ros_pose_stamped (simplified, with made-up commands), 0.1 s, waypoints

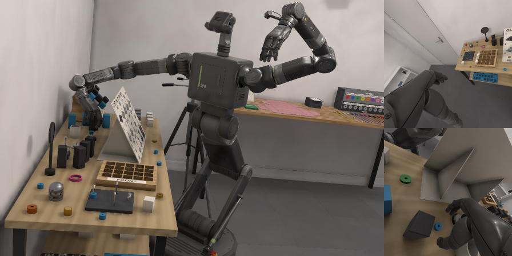R 424 -464 59, 0 0 -100, -15 99 0, 65, tips 15 6 125, 24 87 125, 7 87 125, -10 41 66, -21 39 60. L 263 388 552, 0 0 -100, -100 0 0, 96, tips 15 12 123, 21 -106 124, 4 -106 125, -13 -107 122, -28 -104 102. Base. Camera 1804 1127 690, -79 -55 -27, -60 79 14
right_pose: {position: {x: 0.4239, y: -0.4640, z: 0.0592}, orientation: {x: -0.074, y: 0.997, z: 0.002, w: 0.002}}
right_gripper: {position: 0.0655}
right_thumb: {thumb_x: 0.0149, thumb_y: 0.0064, thumb_z: 0.1245}
right_index: {index_x: 0.0239, index_y: 0.0871, index_z: 0.1254}
right_middle: {middle_x: 0.0066, middle_y: 0.0867, middle_z: 0.1254}
right_ring: {ring_x: -0.0097, ring_y: 0.0406, ring_z: 0.0659}
right_little: {little_x: -0.0209, little_y: 0.0393, little_z: 0.0598}
left_pose: {position: {x: 0.2632, y: 0.3882, z: 0.5517}, orientation: {x: -0.707, y: 0.707, z: -0.002, w: 0.000}}
left_gripper: {position: 0.0960}
left_thumb: {thumb_x: 0.0150, thumb_y: 0.0120, thumb_z: 0.1231}
left_index: {index_x: 0.0211, index_y: -0.1057, index_z: 0.1242}
left_middle: {middle_x: 0.0040, middle_y: -0.1062, middle_z: 0.1253}
left_ring: {ring_x: -0.0125, ring_y: -0.1069, ring_z: 0.1215}
left_little: {little_x: -0.0281, little_y: -0.1044, little_z: 0.1022}
base: {forward: 0.0000, left: 0.0000, turn_left: 0.000}

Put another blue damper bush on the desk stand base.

right_pose: {position: {x: 0.4237, y: -0.4644, z: 0.0475}, orientation: {x: -0.092, y: 0.996, z: -0.002, w: 0.000}}
right_gripper: {position: 0.0659}
right_thumb: {thumb_x: 0.0151, thumb_y: 0.0061, thumb_z: 0.1245}
right_index: {index_x: 0.0239, index_y: 0.0873, index_z: 0.1253}
right_middle: {middle_x: 0.0065, middle_y: 0.0869, middle_z: 0.1255}
right_ring: {ring_x: -0.0097, ring_y: 0.0405, ring_z: 0.0661}
right_little: {little_x: -0.0206, little_y: 0.0393, little_z: 0.0599}
left_pose: {position: {x: 0.2628, y: 0.3887, z: 0.5516}, orientation: {x: -0.707, y: 0.707, z: 0.000, w: -0.001}}
base: {forward: -0.0003, left: -0.0006, turn_left: 0.000}
